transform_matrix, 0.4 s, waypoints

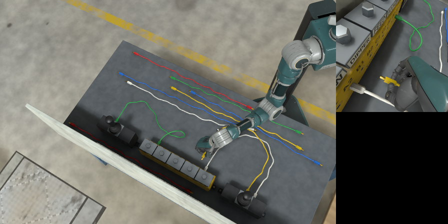R 273 -626 49, 36 -1 -93, -68 -69 -25, 1, tips 18 35 106, 19 58 108, 6 45 62, -10 42 56, -22 42 51. Base. Camera 704 -775 1760, -39 1 -92, 23 97 -9
matrix: 0.637 -0.684 0.356 0.273 -0.728 -0.686 -0.014 -0.626 0.254 -0.250 -0.934 0.049; gripper: 0.001; thumb: 0.018 0.035 0.106; index: 0.019 0.058 0.108; middle: 0.006 0.045 0.062; ring: -0.010 0.042 0.056; little: -0.022 0.042 0.051
base: 0.000 0.000 0.000

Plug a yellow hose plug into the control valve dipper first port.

matrix: 0.635 -0.681 0.363 0.291 -0.728 -0.685 -0.012 -0.644 0.257 -0.257 -0.932 0.046; gripper: 0.000; thumb: 0.021 0.057 0.092; index: 0.023 0.037 0.092; middle: 0.006 0.044 0.063; ring: -0.010 0.042 0.057; little: -0.021 0.042 0.051
